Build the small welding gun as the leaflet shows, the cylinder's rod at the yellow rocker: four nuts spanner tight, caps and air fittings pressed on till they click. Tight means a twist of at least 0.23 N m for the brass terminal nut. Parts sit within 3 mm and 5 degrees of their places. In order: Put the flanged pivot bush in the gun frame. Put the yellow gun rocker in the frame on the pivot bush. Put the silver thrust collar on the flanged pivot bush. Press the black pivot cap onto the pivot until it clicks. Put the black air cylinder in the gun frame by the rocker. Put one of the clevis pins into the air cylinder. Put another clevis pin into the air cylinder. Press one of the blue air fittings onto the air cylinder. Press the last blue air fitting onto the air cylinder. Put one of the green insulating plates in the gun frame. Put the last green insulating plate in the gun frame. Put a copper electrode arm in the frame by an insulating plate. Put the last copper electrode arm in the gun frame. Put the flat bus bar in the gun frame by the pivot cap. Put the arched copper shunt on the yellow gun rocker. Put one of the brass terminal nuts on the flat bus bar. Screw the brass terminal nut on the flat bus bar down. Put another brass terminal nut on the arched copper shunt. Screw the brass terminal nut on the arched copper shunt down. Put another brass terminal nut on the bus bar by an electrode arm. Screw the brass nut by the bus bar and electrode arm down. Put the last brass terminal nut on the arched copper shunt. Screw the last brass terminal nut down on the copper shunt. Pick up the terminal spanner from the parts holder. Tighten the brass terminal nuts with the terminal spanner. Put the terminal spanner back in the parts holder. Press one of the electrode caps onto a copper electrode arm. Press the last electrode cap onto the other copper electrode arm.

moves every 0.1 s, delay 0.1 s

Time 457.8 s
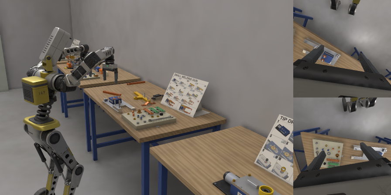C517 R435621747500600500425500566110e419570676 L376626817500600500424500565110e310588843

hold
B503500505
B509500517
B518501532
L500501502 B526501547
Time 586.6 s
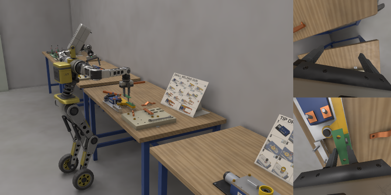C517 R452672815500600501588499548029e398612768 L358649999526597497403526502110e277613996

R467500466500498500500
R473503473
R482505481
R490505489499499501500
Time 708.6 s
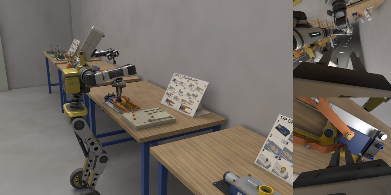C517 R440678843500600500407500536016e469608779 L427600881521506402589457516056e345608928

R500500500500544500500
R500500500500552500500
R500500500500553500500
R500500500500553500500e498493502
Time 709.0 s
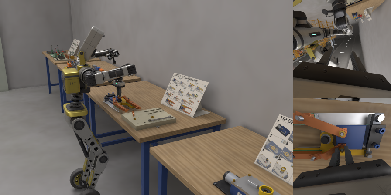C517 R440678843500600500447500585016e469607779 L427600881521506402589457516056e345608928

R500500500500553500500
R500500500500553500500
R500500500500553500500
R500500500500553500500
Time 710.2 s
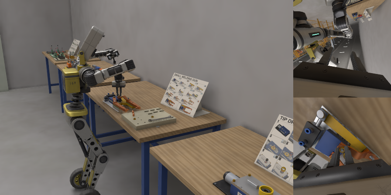C517 R440678843500600500595500468016e466598781 L427600881521506402589457516056e345607928

R500500500500553500500
R500500500500553500500e495489502
R500500500500553500500
R500500500500553500500
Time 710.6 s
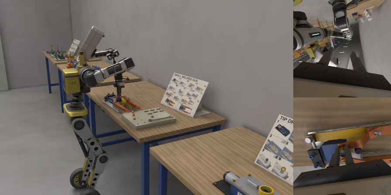C517 R440678843500600500542500409016e464594782 L427600881521506402589457516056e345608928

R500499500500553500500
R500499500500553500500
R500499500500553500500
R500499500500553500500
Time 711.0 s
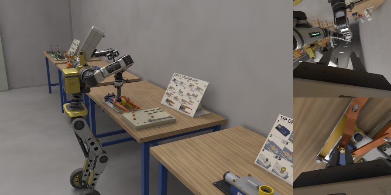C517 R440678843500600500463500407016e462589784 L427600881521506402589457516056e345608928

R500499500500550500500
R500499500500531500500
hold
hold
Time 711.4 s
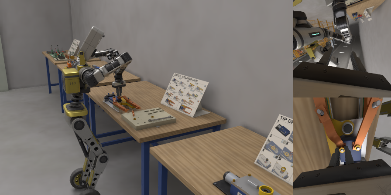C517 R440678843500600500418500442016e460586785 L427600881521506402589457516056e345608928

R500499500500500500500
hold
R500499500500499500510
R500500500500495500509
R500501500500488500500
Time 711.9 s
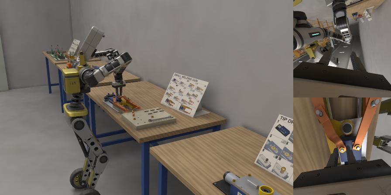C517 R440678843500600500422500438025e460586785 L427600881521506402589457516056e345608928

R500501500500472500500
R500500500500457500500
R500500500500450500500
R500500500500448500500
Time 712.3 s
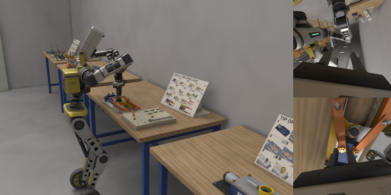C517 R440678843500600500466500406025e463591783 L427600881521506402589457516056e345608928

R500500500500448500500e504507498
R500501500500449500500
R499500500500449500500
R500500500500448500500
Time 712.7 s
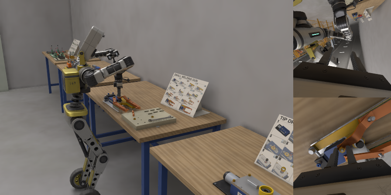C517 R440678844500600500543500410025e465594782 L427600881521506402589457516056e345608928

R500500500500448500500
R500500500501449500500
R500500500500449500500
R500500500500448500500
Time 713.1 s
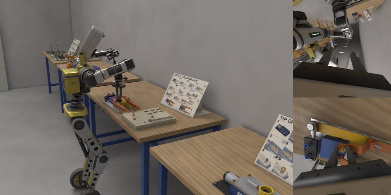C517 R440678843500600500597500477025e466599781 L427600881521506402589457516056e345608928

R500500500500448500500
R500500500500448500500e502504498
R500500500500448500500
R500500500500449500500
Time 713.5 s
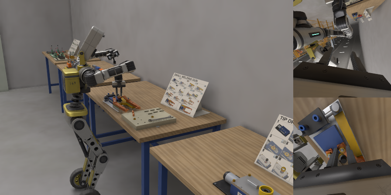C517 R440678843500600500589500545025e467601781 L427600881521506402589457516056e345607928

R500500500500449500500
R500500500500448500500
R500501500500448500500
R500500500500449500500e501503499
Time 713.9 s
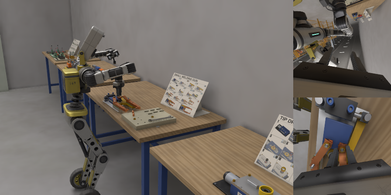C517 R440679843500600500531500595025e469605780 L427600881521506402589457516056e345608928

R500500500500449500500
R500500500500448500500
R500500500500448500500
R500500500500449500500
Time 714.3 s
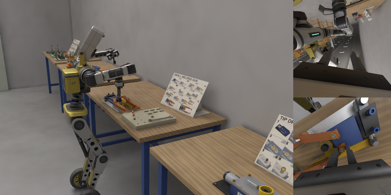C517 R440678843500600500454500589025e469607779 L427600881521506402589457516056e345608928

R500500500500449500500
R500500500500452500475
R500500500500472500500e499499502
R500500500500497500500
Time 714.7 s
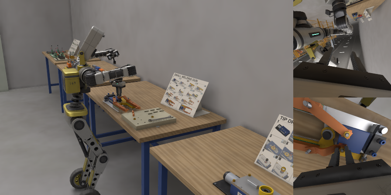C517 R440679843500600500410499545016e469608779 L427600881521506402589457516056e345607928

R500500500500523500500
R500500500500543500500
R500500500499551500500
R500500500500552500500
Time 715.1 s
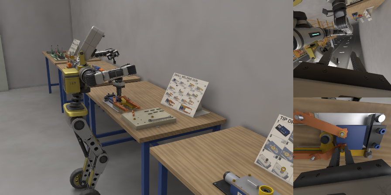C517 R440679843500600500446500584016e469607779 L427600881521506402589457516056e345607928

R500500500500552500500e498493502
R500500500500553500500
R500500500500553500500
R500500500500552500500
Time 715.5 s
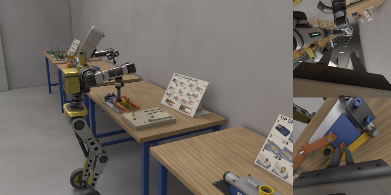C517 R440679843500600500524500597016e468604780 L427600881521506402589457516056e345607928

R500500500500552500500
R500500500500552500500
R500500500500552500500e497491502
R500500500500552500500
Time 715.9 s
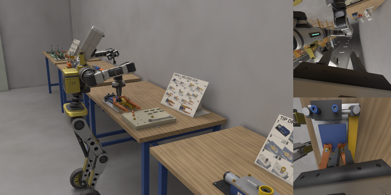C517 R440679843500600500586500551016e468602780 L427600881521506402589457516056e345608928

R500500500500552500500
R500500500500553500500
R500500500500553500500
R500500500500552500500
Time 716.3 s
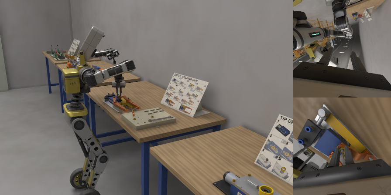C517 R440679843500600500596500473016e467599781 L427600881521506402589457516056e345608928

R500499500500552500500e496490502
R500499500500552500500
R500499500500552500500
R500499500500552500500
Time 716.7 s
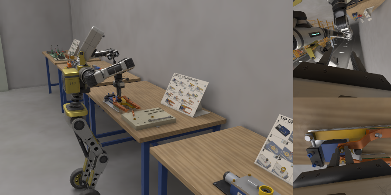C517 R440679843500600500539500408016e465595782 L427600881521506402589457516056e345608928

R500499500500552500500
R500499500500552500500e494487503
R500499500500552500500
R500499500500553500500
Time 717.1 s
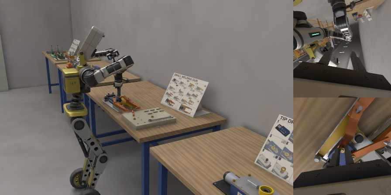C517 R440679843500600500471500404016e463591784 L427600881521506402589457516056e345607928

R500499500500553500500
R500499500500548500500
R500499500500530500500
hold
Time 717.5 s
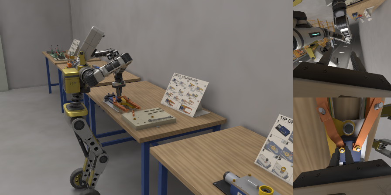C517 R440679843500600500418500442016e460587785 L427600881521506402589457516056e345607928

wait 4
R500498500
hold
hold
R499499500500495500510
R499499500500488500509
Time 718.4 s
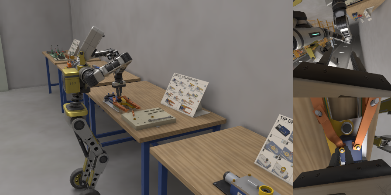C517 R440679843500600500418500442017e460587785 L427600881521506402589457516056e345607928

R500500499500472500500
R500501499500456500500
R500501500500450500500
R500500500500449500500
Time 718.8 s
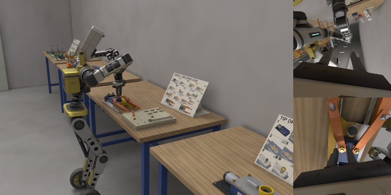C517 R440679843500600500456500410025e463591783 L427600881521506402589457516056e345607928

R500500500500448500500
R500501500500448500500
R500500501500449500500
R500500500500449500500
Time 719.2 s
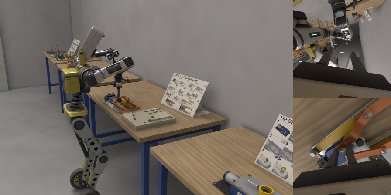C517 R440679843500600500533500406025e465596782 L427600881521506402589457516056e345607928

R500500500500448500500e503506498
R500500500500448500500
R500500500500448500500
R500500500500448500500
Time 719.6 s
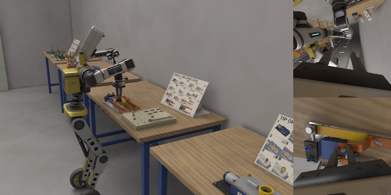C517 R440679843500600500590500457025e467599781 L427600881521506402589457516056e345607928

R500500500500449500500
R500500500500449500500
R500500500500448500500
R500500500500448500500e501503499
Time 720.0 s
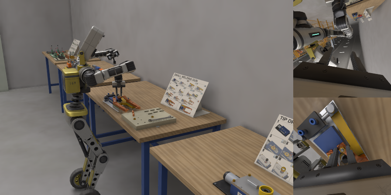C517 R440679843500600500594500534025e468602781 L427600881521506402589457516056e345607928

R500500500500449500500
R500500500500449500500
R500500500500448500500
R500500500500448500500
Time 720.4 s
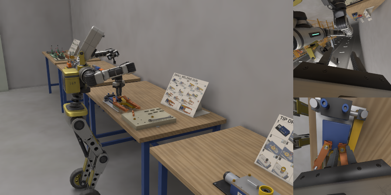C517 R440679843500600500532500595025e468604780 L427600881521506402589457516056e345607928

R500500500500449500500
R500501500500449500500
R500500500500448500500
R500500500499448500500e500502501
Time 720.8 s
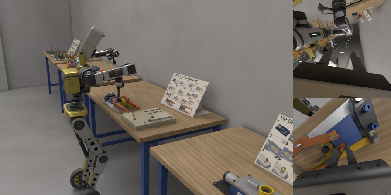C517 R440679843500600501455500589025e469607779 L427600881521506402589457516056e345607928

R500500500499448500500
R500500500500452500475
R500500500500473500500
R500500500500497500500
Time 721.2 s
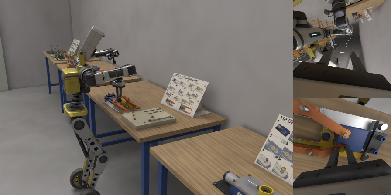C517 R440679843500600500412500547017e469608779 L427600881521506402589457516056e345607928

R500500500500523500500
R500500500500543500500
R500500500500551500500e498493502
R500500500500552500500
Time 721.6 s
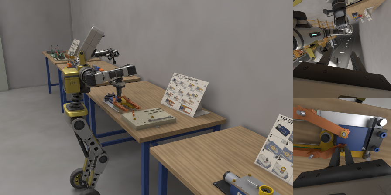C517 R440679843500600500439500579016e469607780 L427600881521506402589457516056e345607928

R500500500500552500500
R500500500500552500500
R500500500500552500500
R500500500500552500500
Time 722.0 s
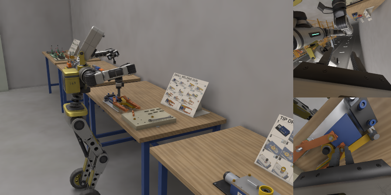C517 R440679843500600500514500599016e469605780 L427600881521506402589457516056e345608928

R500500500500552500500e498492501
R500499500500552500500
R500499500500552500500
R500499500500552500500
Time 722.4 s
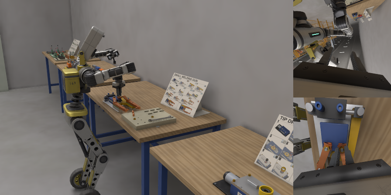C517 R440679843500600500581500559016e468602780 L427600881521506402589457516056e345608928

R500499500500552500500
R500499500500553500500
R500499500500553500500e496490503
R500499500500552500500
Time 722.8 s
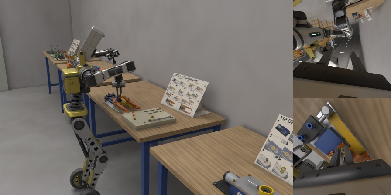C517 R440679843500600500599500483016e467599781 L427600881521506402589457516056e345608928

R499499500500552500500
R499499500500552500500
R499499500500552500500
R499499500500552500500
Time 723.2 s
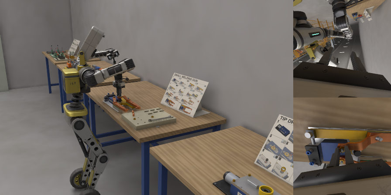C517 R440679843500600500557500418016e465596782 L427600881521506402589457516056e345608928

R499499500500552500500e494488504
R499499500500552500500
R499499500500552500500
R499499500500552500500
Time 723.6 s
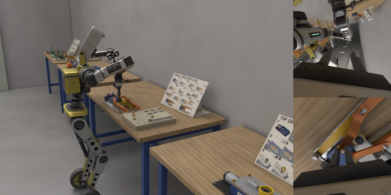C517 R440679843500600500480500402016e463591783 L427600881521506402589457516056e345607928

R499499500500552500500
R499499500500548500500
R499499500500530500500
hold
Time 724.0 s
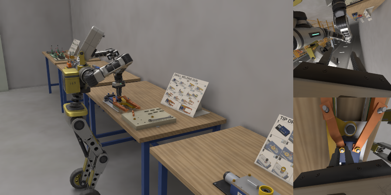C517 R440679843500600500420500440016e460587785 L427600881521506402589457516056e345607928

hold
R500499500500500500500
R500499500500499500510
R500499500500495500509
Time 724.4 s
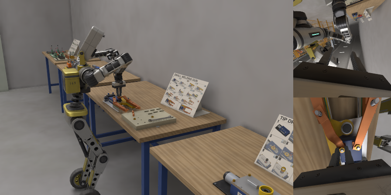C517 R440679843500600500418500443026e460587785 L427600881521506402589457516056e345607928

R500500500500488500500
R500501500500471500500
R500501500500456500500
R500500499500450500500
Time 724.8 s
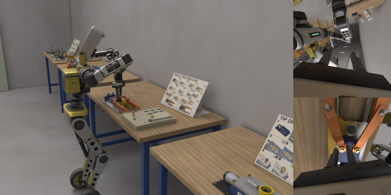C517 R440679844500600500448500415025e462590784 L427600881521506402589457516056e345607928

R500500499500449500500
R500500500500448500500
R500500500500448500500
R501500501500449500500
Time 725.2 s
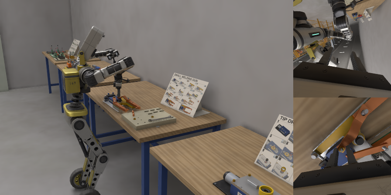C517 R440679843500600500524500403025e465595782 L427600881521506402589457516056e345607928

R500500500500449500500e502505499
R500500500500448500500
R500500500500448500500
R500500500500448500500
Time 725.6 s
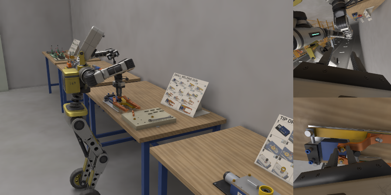C517 R440679843500600500586500449025e466598781 L427600881521506402589457516056e345608928

R500500500500448500500
R500500500500449500500
R500500500500449500500
R500501500500448500500
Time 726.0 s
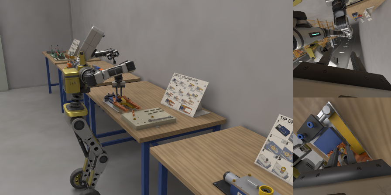C517 R440679843500600500597500525025e468602781 L427600881521506402589457516056e345608928

R500500500500448500500e501503499
R500500500500449500500
R500500500500449500500
R500500500500448500500
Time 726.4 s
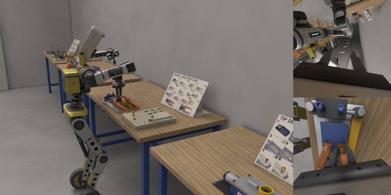C517 R440679843500600500541500591025e468604780 L427600881521506402589457516056e345608928

R500500500500448500500
R500500500500448500500
R500500500500449500500
R500500500500449500500e500502501
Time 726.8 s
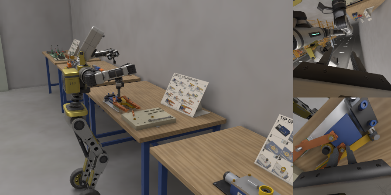C517 R440679843500600500464500593025e469607779 L427600881521506402589457516056e345608928

R500500500500448500500
R500500500500448500500
R500500500500453500475
R500500500500473500500
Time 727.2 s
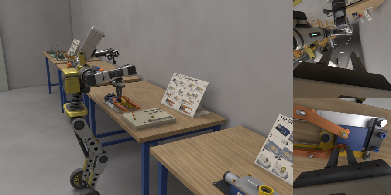C517 R440679843500600500414500551023e469608779 L427600881521506402589457516056e345607928

R500500500500497500500
R500500500499522500500
R500500500499542500500
R500500500500550500500e498493502
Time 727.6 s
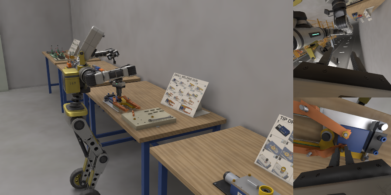C517 R440679843500600500430500572016e469608779 L427600881521506402589457516056e345607928

R500500500500551500500
R500500500500551500500
R500500500500551500500
R500500500500551500500
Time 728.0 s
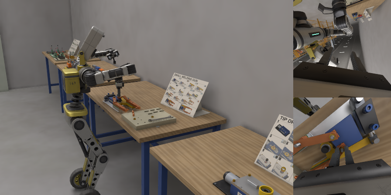C517 R440679843500600500511500599016e469606780 L427600881521506402589457516056e345608928

R500500500500551500500
R500500500500551500500
R500500500500551500500e498492501
R500500500500551500500
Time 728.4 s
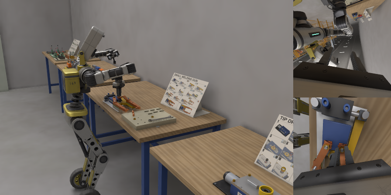C517 R440679843500600500571500570016e468603780 L427600881521506402589457516056e345608928

R500500500500552500500
R500500499500552500500
R500500499500551500500
R500500499500551500500e497491502
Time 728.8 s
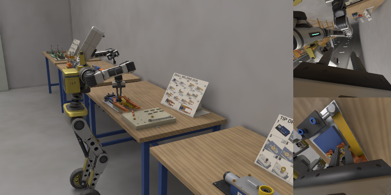C517 R440679844500600500600500499016e467601781 L427600881521506402589457516056e345608928

R499500499500551500500
R499500499500551500500
R499500499500551500500
R499500499500551500500
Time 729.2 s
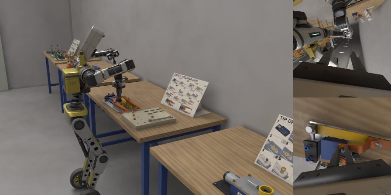C517 R440679843500600500570500428016e466598782 L427600881521506402589457516056e345607928

R499499500500547500500
R499499500500529500500e497494502
R499499500500510500500
hold
